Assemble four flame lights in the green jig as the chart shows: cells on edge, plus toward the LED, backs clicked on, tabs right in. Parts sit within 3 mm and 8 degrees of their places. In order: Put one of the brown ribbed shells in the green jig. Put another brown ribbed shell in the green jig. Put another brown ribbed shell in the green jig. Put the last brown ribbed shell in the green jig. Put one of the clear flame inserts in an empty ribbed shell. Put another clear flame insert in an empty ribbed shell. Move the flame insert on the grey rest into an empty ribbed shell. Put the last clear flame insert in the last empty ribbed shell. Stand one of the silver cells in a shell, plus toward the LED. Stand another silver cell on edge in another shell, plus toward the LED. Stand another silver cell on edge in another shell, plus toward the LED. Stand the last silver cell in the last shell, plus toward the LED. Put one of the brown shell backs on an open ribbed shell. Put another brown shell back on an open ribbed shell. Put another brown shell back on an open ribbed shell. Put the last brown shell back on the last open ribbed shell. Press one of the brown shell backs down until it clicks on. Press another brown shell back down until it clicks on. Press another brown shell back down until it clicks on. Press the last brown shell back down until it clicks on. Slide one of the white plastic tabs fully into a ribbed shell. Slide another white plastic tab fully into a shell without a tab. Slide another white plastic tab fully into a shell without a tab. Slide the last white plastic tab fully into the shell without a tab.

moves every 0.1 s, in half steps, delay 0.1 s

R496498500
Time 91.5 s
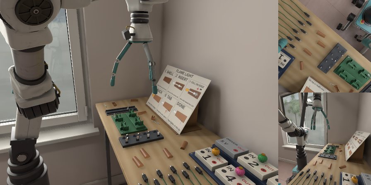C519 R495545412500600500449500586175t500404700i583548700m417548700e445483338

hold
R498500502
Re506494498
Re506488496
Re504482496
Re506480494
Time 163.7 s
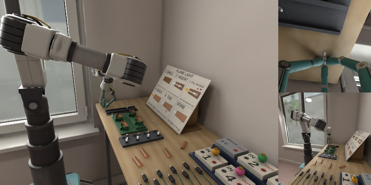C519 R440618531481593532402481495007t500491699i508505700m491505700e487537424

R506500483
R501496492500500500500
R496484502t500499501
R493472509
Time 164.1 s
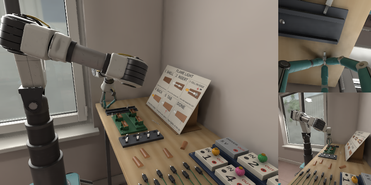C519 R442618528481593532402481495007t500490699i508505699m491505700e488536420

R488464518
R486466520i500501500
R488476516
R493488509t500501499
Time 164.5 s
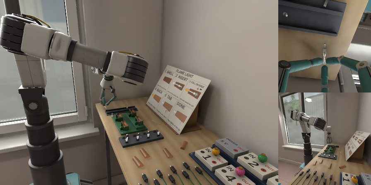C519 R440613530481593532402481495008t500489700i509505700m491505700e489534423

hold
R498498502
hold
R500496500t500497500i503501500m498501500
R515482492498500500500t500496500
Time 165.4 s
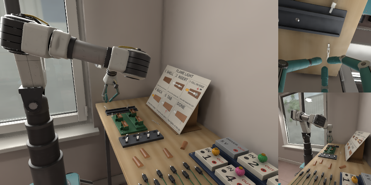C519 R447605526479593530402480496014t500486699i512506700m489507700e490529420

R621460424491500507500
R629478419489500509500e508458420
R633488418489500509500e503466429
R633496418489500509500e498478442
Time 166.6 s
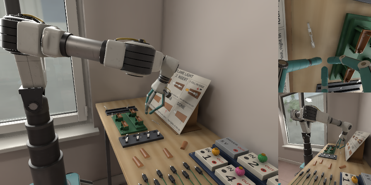C519 R509609487465593515406465500014t500486699i512506700m489507700e492520396

hold
hold
R498498500
hold
hold
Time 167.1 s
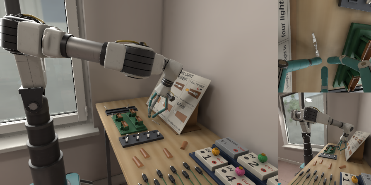C519 R512612485465593514407464501014t500486699i512506700m489507700e492522397

hold
R498516500
R498534498500496498500
R498534498e499512510
hold
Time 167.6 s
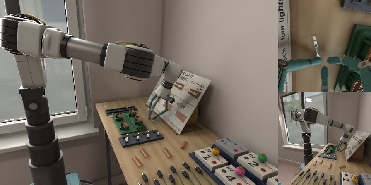C519 R512616484465593514406465500014t500487699i512506700m489507700e492523398

R490504497500500500500
R481502496t500496502
R473502495500502500500t500495503
R471502498500504500500t500494503
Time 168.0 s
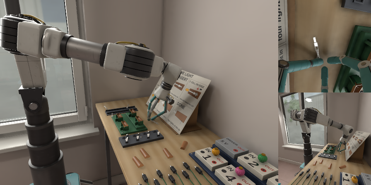C519 R511616484465593514406465499012t500490698i512506700m489507700e492523398

R478504499
R488500500t500494502
R493486505
R493472509
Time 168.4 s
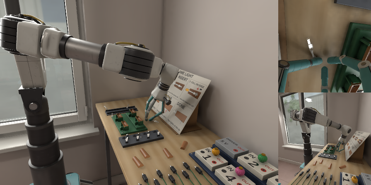C519 R508617484466593514406465501014t500487700i512506700m489507700e492523395

R490464517
R487464522t500502499
R488474518t500503499
Rt500503499
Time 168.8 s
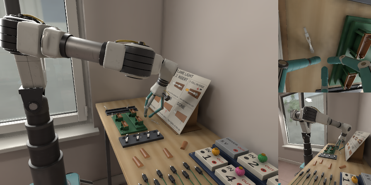C519 R506611487466593514406465501015t500484701i512506700m489507700e492521396

hold
hold
R507500495505494495500t500504500i497499500m503498500
R519504488513488490500t500504499i496498499m504498499
R533508478522480485500i498499500m502499500
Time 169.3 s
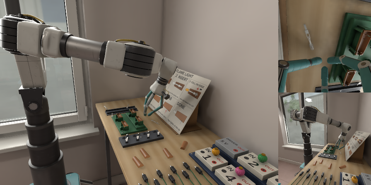C519 R506611487466593515406466500012t500488700i511506700m489506700e492521396

R539508473528476482500
R537508475526476481500
R530506480520482483500e489504459
R517504490513488490500
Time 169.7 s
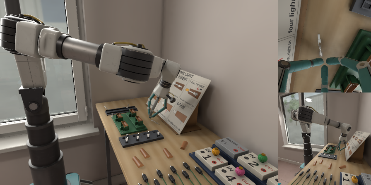C519 R513612484472593524404476483008t500490699i509505700m491505700e490523387

hold
hold
hold
hold
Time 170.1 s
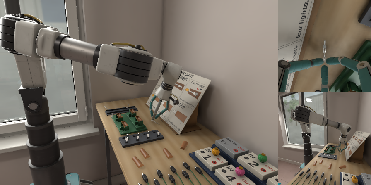C519 R516613482475593528405481477008t500490699i509505700m491505700e490523385

R498516500500502498500
R498532500
R496532501
R494516503
R489502506
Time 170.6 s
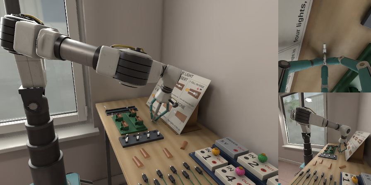C519 R516617482475593528404481478008t500490699i509505700m491505700e489525385

R479498509
R471498512
R467498512
R475498509
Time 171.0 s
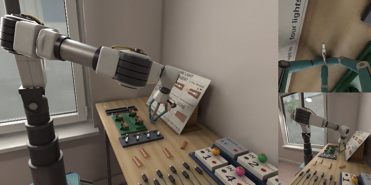C519 R513618484476593528404482478007t500490699i508505699m491505700e489525385

R485496506
R491484505
R491470509
R486462514
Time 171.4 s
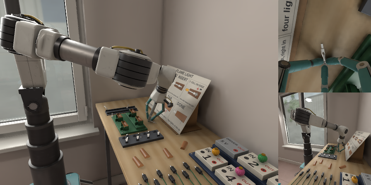C519 R510617485476593528404482478007t500490699i509505699m491505700e489525384

R484464518
R486476514e505486505
hold
hold
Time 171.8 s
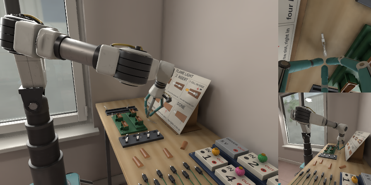C519 R508612487476593528404482478007t500490699i509505699m491505700e489523385

hold
hold
R498470502495498495500
R496444502491496491500
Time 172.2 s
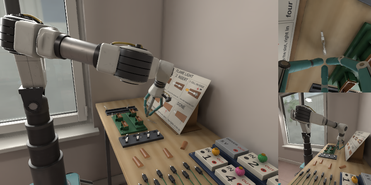C519 R508611487476593528404482478007t500490699i509505699m491505700e490522385

R495426505488494487500
R492432503488494487500
R494452503491496491500
hold
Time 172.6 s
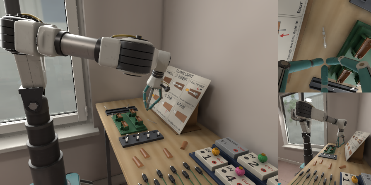C519 R508601487482596521404487476007t500490699i509505699m491505700e491517386

hold
hold
hold
Rt500495502i504502501m496502501
Rt500474507i521512506m479512506
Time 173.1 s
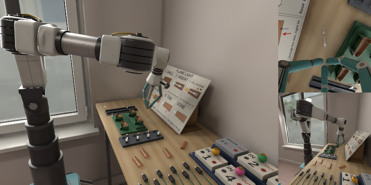C519 R508599487482596520404487476008t500490699i509505700m491505700e491515387

Rt500457507i548527506m452527506
Rt500440501i557533500m449530502
Rt500454497i536521498m452528494
Rt500469494i525515494m473516494
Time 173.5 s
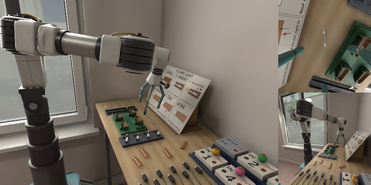C519 R508599487482596520404487476131t500430706i564537705m438536706e491515387

Rt500481495i515509495m485508495
hold
hold
Rt500506500i495497500m504498500
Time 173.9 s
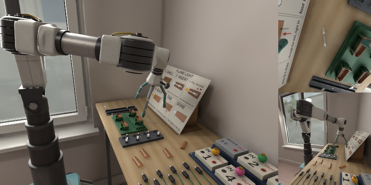C519 R508599487482596520404487476175t500404700i582548699m417548700e491515387

Rt500512500i490494500m510495500
Rt500511500i490494500m510495500
Rt500511500i490494500m509495500
Rt500511500i490494500m509494500
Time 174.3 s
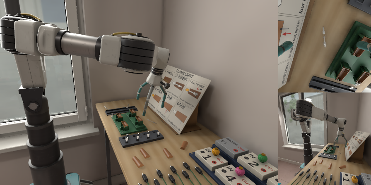C519 R508599487482596520404487476153t500417700i571541700m428542700e491515387

Rt500511500i490494500m509494500
Rt500511500i490494500m509495500
Rt500511500i490494500m510495500
Rt500511500i490494500m510495500
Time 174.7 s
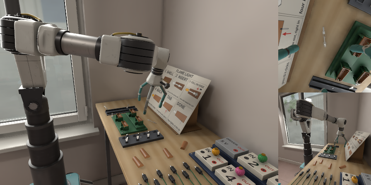C519 R508599487482596520404487476123t500433700i558533700m439535700e491515387

Rt500511500i490494500m509494500
Rt500511500i490494500m510494500
Rt500511500i490494500m510494500
Rt500511500i490494497m510494500
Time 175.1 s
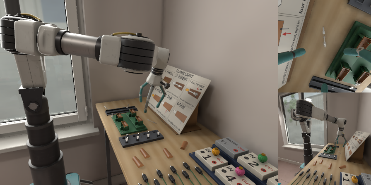C519 R508599487482596520404487476093t500448700i544526699m453527700e491515387

Rt500512489i489494487m510494496
Rt500512478i490494477m510494486
Rt500512471i490495473m510494475
Rt500511481i492495483m510495474
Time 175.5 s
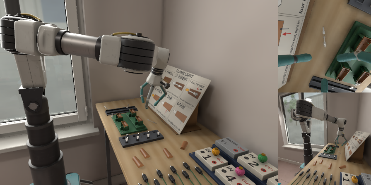C519 R508599487482596520404487476057t500465682i528516680m468518689e491515387

Rt500511491i492495493m509495484
Rt500509498m508495494
Ri495497499
Rt500505500i495498500m505497500
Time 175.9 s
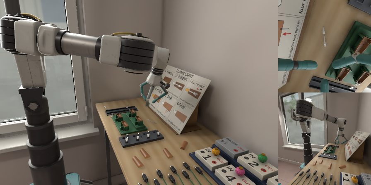C519 R508599487482596520404487476031t500479667i519511668m480511668e491515387

Ri496498500m505498500
Rt500502499i498499499m503499499
Rt500502499i498499499m502499499
R498510502498498496500t500501500i499500500m501499500
